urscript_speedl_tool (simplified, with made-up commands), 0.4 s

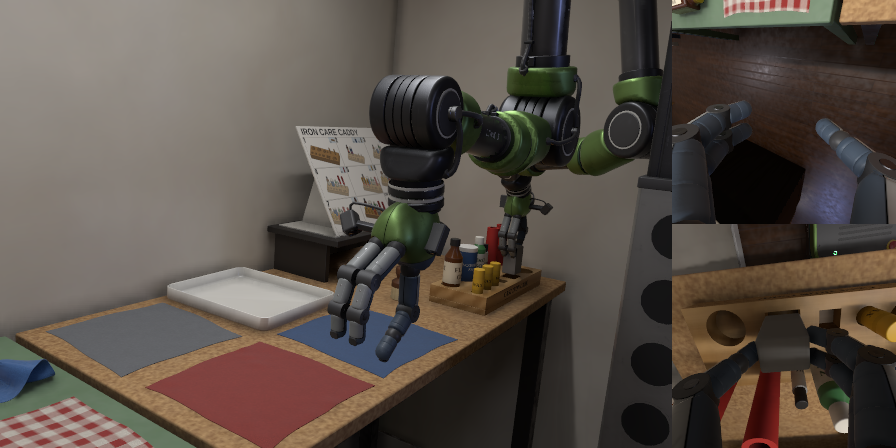R 466 314 1450, 1 100 0, -62 0 -79, 39, tips 0 -28 145, 12 28 147, -12 28 146. L 47 224 571, -32 86 -40, 54 52 67, 60, tips 0 39 145, 12 -38 146, -12 -38 146. Base. Camera 1226, 1 19 98, 100 -6 0

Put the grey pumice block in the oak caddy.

right: speedl(in_tool([0.000, 0.000, 0.010, 0.00, 0.02, -0.01]), a=5)
right: rq_move(206)
right: set_thumb([0.000, 0.000, 0.000])
right: set_index([0.000, 0.000, 0.000])
right: set_middle([0.000, 0.000, 0.000])
left: speedl(in_tool([0.000, 0.000, 0.000, 0.00, 0.00, 0.00]), a=5)
left: rq_move(132)
left: set_thumb([0.000, 0.000, 0.000])
left: set_index([0.000, 0.000, 0.000])
left: set_middle([0.000, 0.000, 0.000])
set_base([0.000, 0.000, 0.000])
